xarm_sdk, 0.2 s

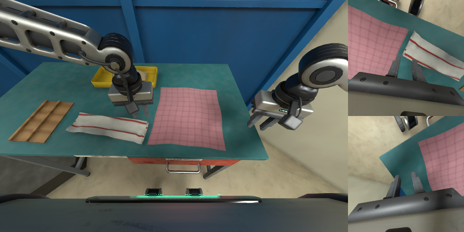R 307 -274 967, 0 0 -100, 28 96 0, 30. L 353 117 967, 0 0 -100, -8 100 0, 30. Base. Head 0 55. Camera 112 0 1298, 57 0 -82, 0 -100 0
right.set_servo_cartesian([307.4, -274.2, 967.5, 180.0, -0.1, 163.6])
right.set_gripper_position(230)
left.set_servo_cartesian([352.9, 116.8, 966.6, 179.9, -0.2, -175.5])
left.set_gripper_position(231)
base.move(0.0, 0.0, 0.0)
head.move(-0.1, 55.0)

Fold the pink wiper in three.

right.set_servo_cartesian([306.9, -272.2, 966.0, 180.0, -0.1, 161.6])
left.set_servo_cartesian([351.9, 116.3, 965.1, 179.9, -0.2, -173.5])
